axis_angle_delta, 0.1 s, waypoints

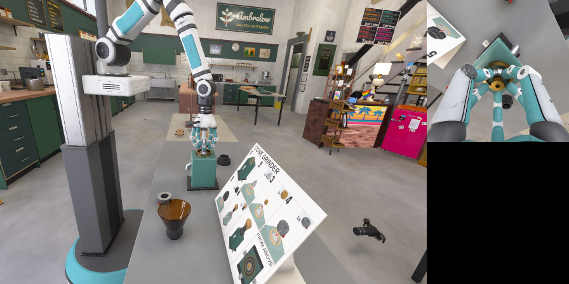R 497 -163 201, 1 0 -100, 2 100 0, 36, tips 0 -27 146, 25 -8 146, 15 21 146, -15 21 147, -25 -8 147. Base. Camera 497 -1013 521, 5 94 -33, 100 -3 6

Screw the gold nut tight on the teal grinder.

position: 0.0 0.0 0.0; rotation: 0.00 0.00 1.00 26.0; gripper: 3.2; thumb: 0.0 0.3 0.0; index: -0.3 0.1 0.0; middle: -0.2 -0.2 0.0; ring: 0.3 -0.4 -0.1; little: 0.4 0.1 -0.1
base: 0.0 0.0 0.0
